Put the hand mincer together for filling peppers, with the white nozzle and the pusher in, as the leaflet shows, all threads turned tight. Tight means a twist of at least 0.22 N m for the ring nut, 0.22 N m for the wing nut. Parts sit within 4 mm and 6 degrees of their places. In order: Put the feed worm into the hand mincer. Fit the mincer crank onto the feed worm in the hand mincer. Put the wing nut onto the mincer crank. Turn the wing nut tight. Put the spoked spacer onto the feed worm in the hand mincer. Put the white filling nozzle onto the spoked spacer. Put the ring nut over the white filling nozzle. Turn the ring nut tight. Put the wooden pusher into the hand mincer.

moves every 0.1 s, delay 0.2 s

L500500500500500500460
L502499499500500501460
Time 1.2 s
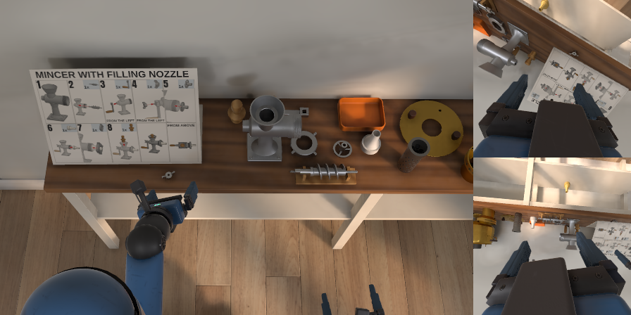C567 R566806301501558581404522485094e545761177 L466807362515567572405531491094e458772239

L506497498499501503460
L513492496499501504460
L520486494499501505473
L526483490500500502500
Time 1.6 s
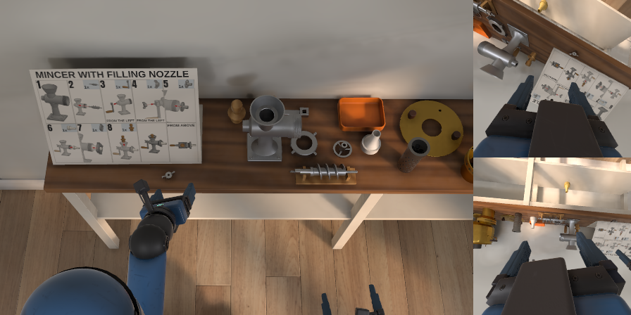C567 R565806301501558581404522485094e545761177 L469805361513568572404527491057e456772239

L528480488501499497500
L524482489501499495500
L516487492501500496500
L509493496500500497500
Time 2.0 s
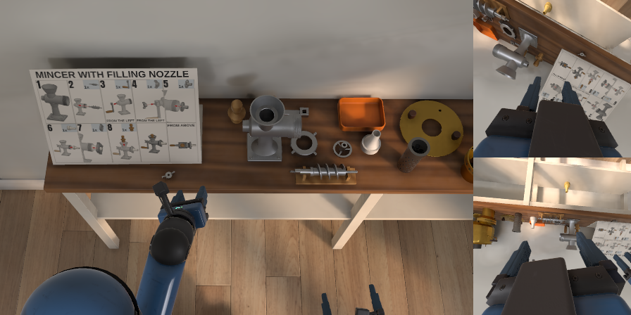C567 R566806301501558582404522485094e545761177 L480797356513568572405528490045e449772239

hold
hold
hold
B501499500
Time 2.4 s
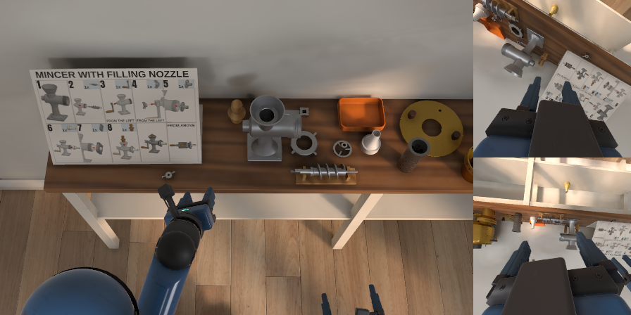C567 R565806301501558581404522485094e545761177 L483796355515567572405531490045e448772239

B505497499
B511495498
B516492497
B521490497
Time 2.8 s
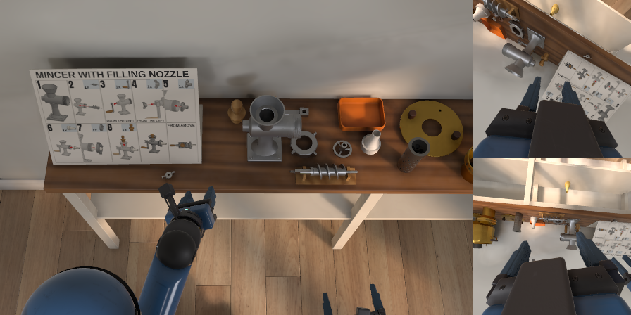C567 R567806302501558582404523486094e547760179 L484795356515567572405531491045e450772241

B526487496
B530485495
B534483494
B537482493
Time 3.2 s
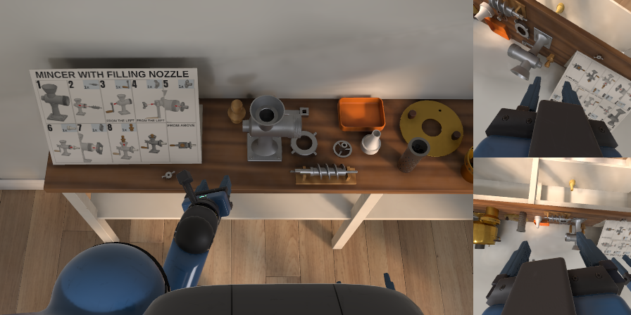C567 R578806310502558581403522487094e555761186 L495796365516567572405531492045e459772249

B540480493
B542479493
B543478493
B544478492
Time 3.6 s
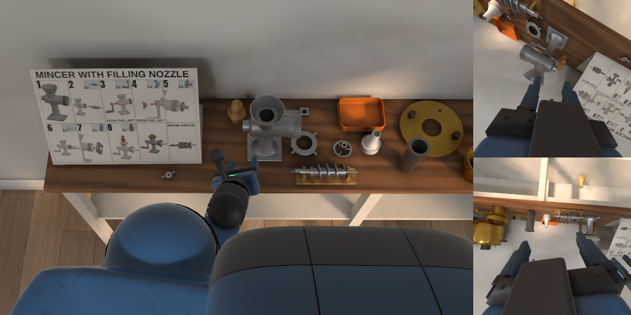C567 R594806321504558581403522489094e569761198 L513796378517567572405531494045e474772263

B545478492
B545478493
B543478493
B542479493
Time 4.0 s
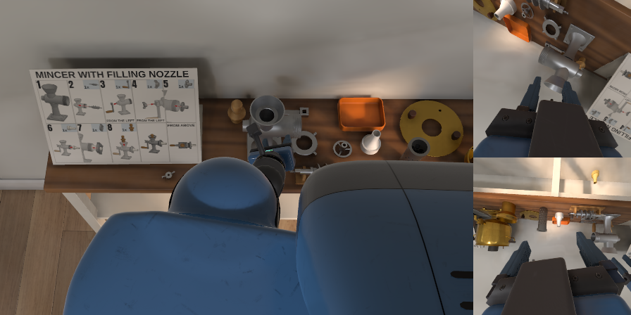C567 R612806334506558581403522491094e584761211 L533796393519567571405531496045e491772278

B540480493
B537481493
B533483494
B530485495
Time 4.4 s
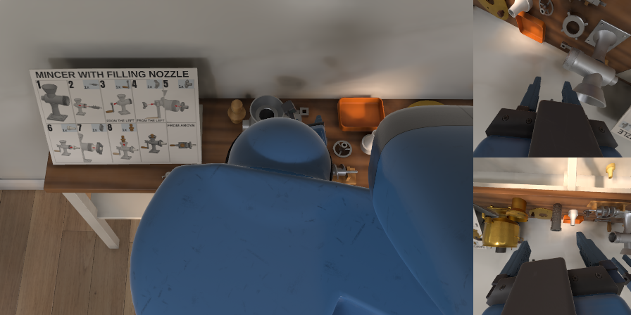C567 R632806346508558581403522493094e599761222 L554796406521568571405531498045e507772292

B526488496
B521490497
B515492497
B510494498
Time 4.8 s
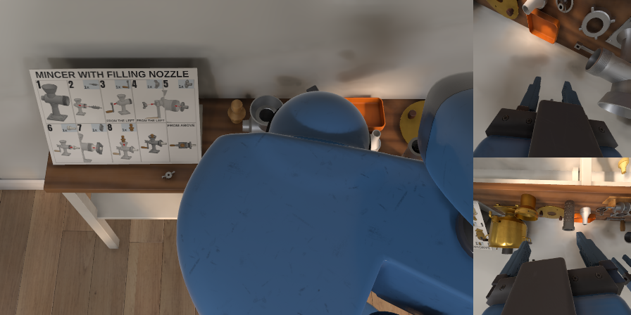C567 R641806352508558581403522494094e608761229 L564796413521568571405531499045e518772300

B506498499
hold
hold
hold
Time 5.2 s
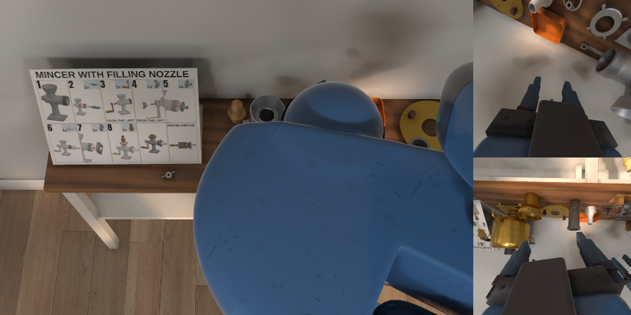C567 R644806353509558581403522495094e611761231 L567796415522568571405531500045e520772302

hold
hold
hold
R500502500 L500502500
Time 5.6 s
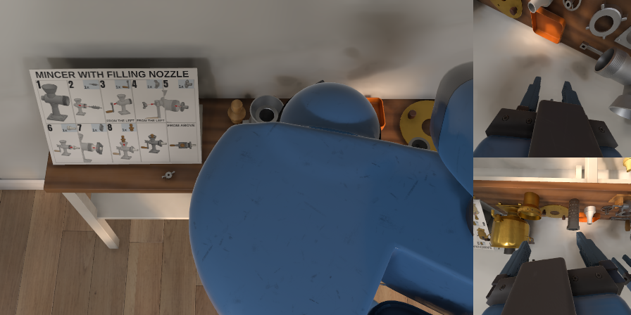C567 R643806353509558581403522495094e611761231 L566796415522567571405531500045e520772302

R500508500e500508500 L500508500e500508500
R499515500e500517500 L499516500e500517500
R500521500e500522500 L499522500e500521500
R500526500e500521501 L500525500e499520499
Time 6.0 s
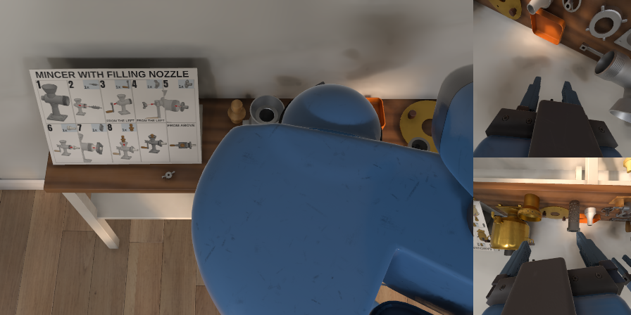C567 R643810353509558581403522495094e611764231 L566800415522567571405531500045e520775302

R500524500e500520501 L501524500e499520499
R500519500e500520500 L501520500e500520500
R500519500e500520500 L500519500e500520500
R500520500e500520500 L500519500e500520500
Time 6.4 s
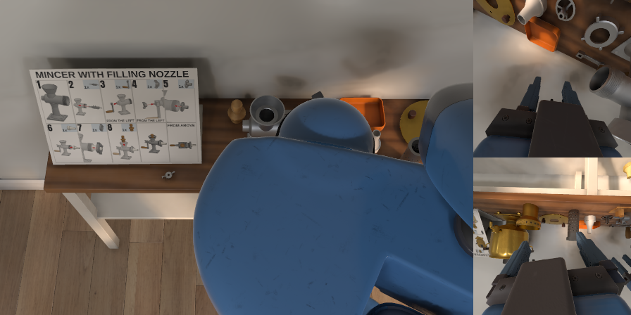C567 R643820353509558581403522495094e611773231 L566810415522568571405531500045e520784302

R500519500e500520500 L500519500e500520500
R500519500e500520500 L500519500e500520500
R500517500e500520500 L500517500e500520500
R500512500e499518499 L500512500e501519501
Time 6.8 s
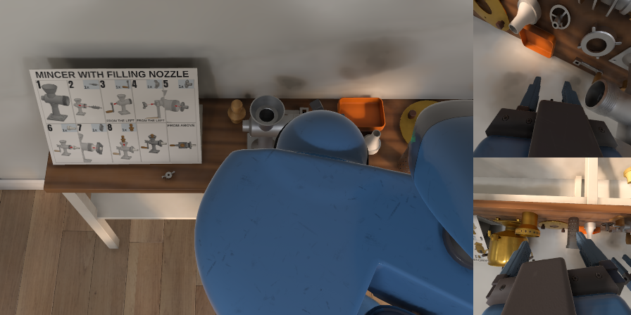C567 R643829353509558581403522495094e611782231 L566819415522567571405531500045e520793302

hold
hold
hold
R500501500
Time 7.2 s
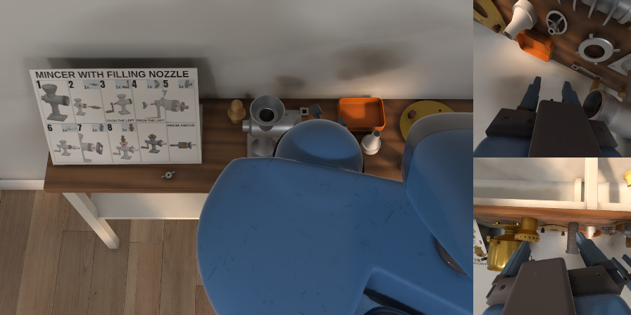C567 R643832353509558581403522495094e611787231 L566822415522567571405531500045e520798302

hold
L500501501499499500500
L499505505497495501500
L497511512495488503500
L494519521491478506500
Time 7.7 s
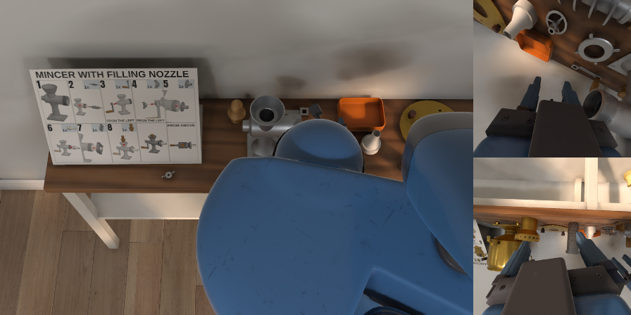C567 R643832353509558581403522495094e611787231 L566823416519569570405530496045e521798304

L493525528489469507500
L492525529490463508500
L492522526492461510500
L493518522494461511500
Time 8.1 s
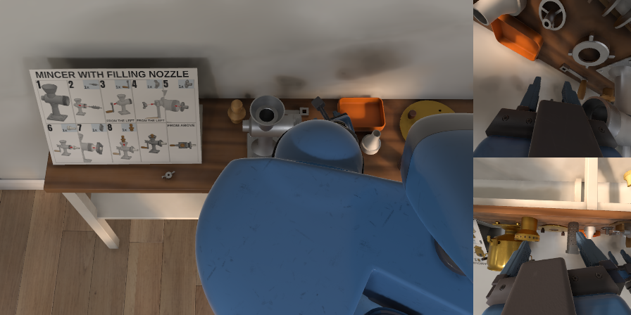C567 R643832353509558581403522495094e611787231 L563831425489578562411520460045e530803325

L494515519497462512500
L495512517499465512500
L495509515501469512500
L496507512502473512500
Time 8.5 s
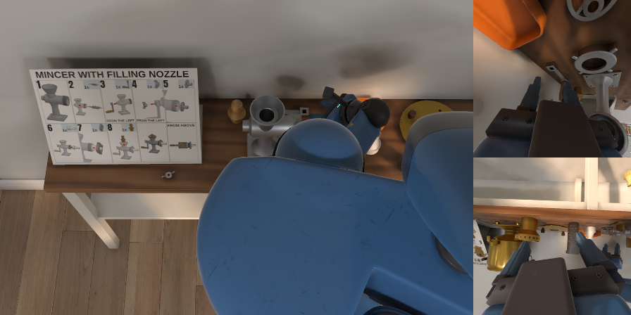C567 R644832353509558581403522495094e611787231 L560839435446576537446504416045e548799350

L498506509502478511500
L499504506501486507500
L499502503501492504500
hold
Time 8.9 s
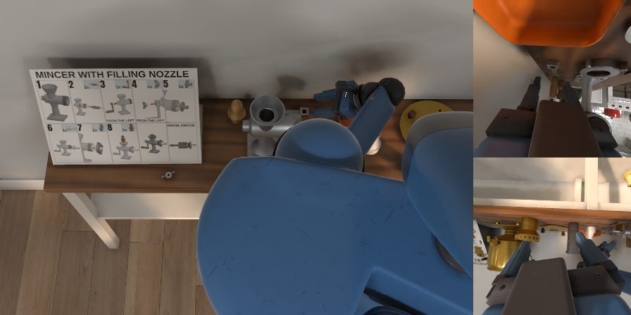C567 R644832353509558581403522495094e611787231 L559842440424563514481500402045e559790367

L500500500
hold
hold
hold
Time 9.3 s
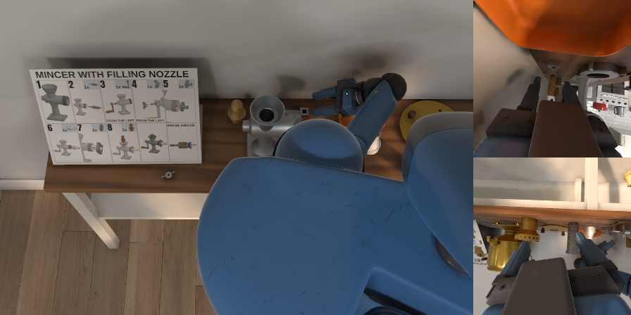C567 R643832353509558581403522495094e611787231 L559842440422562511486500401045e560789369

L498502500
L496505500
L493510501
L490515501499500501500
L489516501
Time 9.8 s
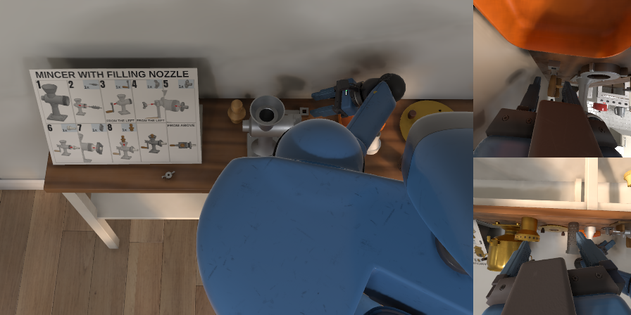C567 R644832353509558581403522495094e611787231 L558844440422562511486500401045e560789369

L490514502
L491512502
L493510501
L496507500
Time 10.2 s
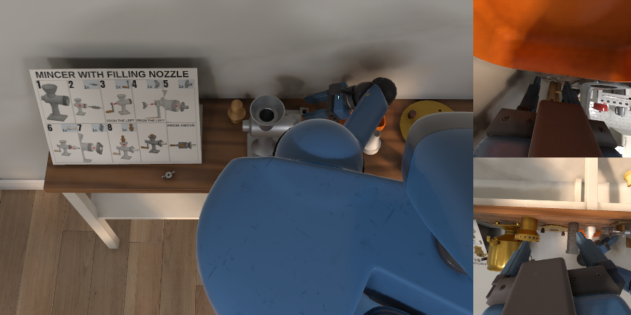C567 R644832353509558581403522495094e611787231 L553851441421561511486499401045e559789371

L497504500
hold
hold
hold
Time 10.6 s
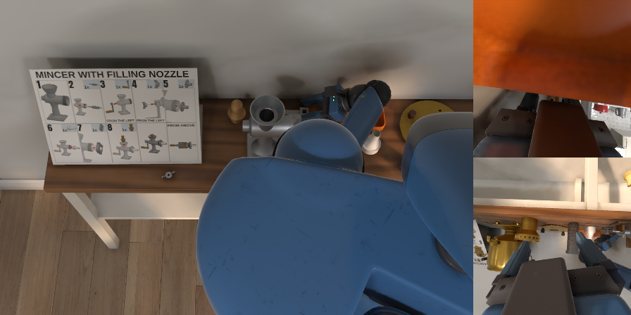C567 R644832353509558581403522495094e611787231 L551853441422561511486499401045e559789371

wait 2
R500500500500500500468 L500500500500500500460
L500500500500500500460
L500500500500500500460
L500500500500500500463
hold
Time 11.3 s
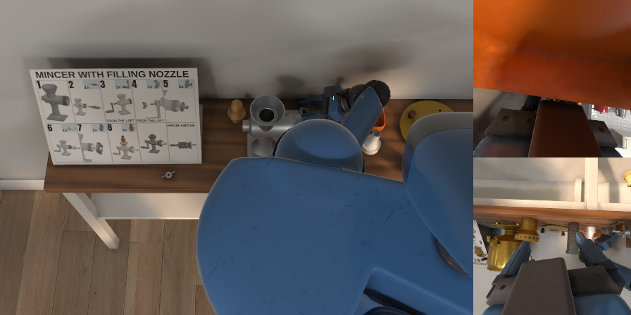C567 R644832353509558581403522495080e611787231 L551853441422561511486499401026e559789371

hold
L500498500
L500496500
L500491499501500499500
